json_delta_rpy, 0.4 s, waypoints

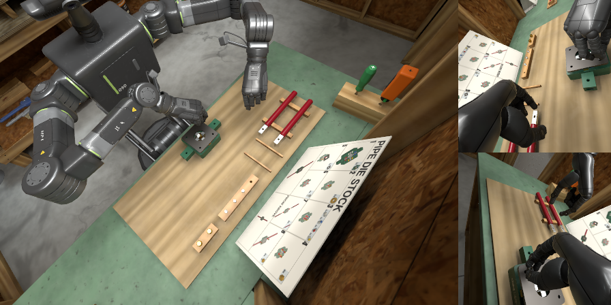R 403 45 88, 2 2 -100, 65 76 3, 2, tips 15 37 125, 24 54 125, 7 55 125, -10 42 59, -21 40 54. L 528 196 130, 0 0 -100, -50 87 0, 19, tips 15 -23 124, 15 -71 126, 6 -43 74, -10 -40 66, -22 -39 60. Base. Camera 819 -164 742, -33 25 -91, 76 64 -10

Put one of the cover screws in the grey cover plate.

{"right": {"position": {"x": -0.4, "y": -1.2, "z": -3.8}, "grip": 0.00, "thumb": {"thumb_x": 0.5, "thumb_y": 6.6, "thumb_z": -2.1}, "index": {"index_x": -0.8, "index_y": -3.3, "index_z": -1.2}, "middle": {"middle_x": -0.2, "middle_y": -2.7, "middle_z": -1.2}, "ring": {"ring_x": -0.2, "ring_y": -0.6, "ring_z": 0.5}, "little": {"little_x": 0.4, "little_y": 0.0, "little_z": 0.0}}, "left": {"position": {"x": -0.1, "y": 0.2, "z": 0.0}, "thumb": {"thumb_x": -0.1, "thumb_y": -0.1, "thumb_z": 0.0}, "index": {"index_x": -0.2, "index_y": -0.4, "index_z": -0.1}, "middle": {"middle_x": -0.1, "middle_y": -0.8, "middle_z": 0.3}, "ring": {"ring_x": 0.0, "ring_y": -0.1, "ring_z": -0.4}, "little": {"little_x": 0.2, "little_y": 0.1, "little_z": 0.1}}, "base": {"forward": 0.0, "left": -0.1, "turn_left": 0.0}}
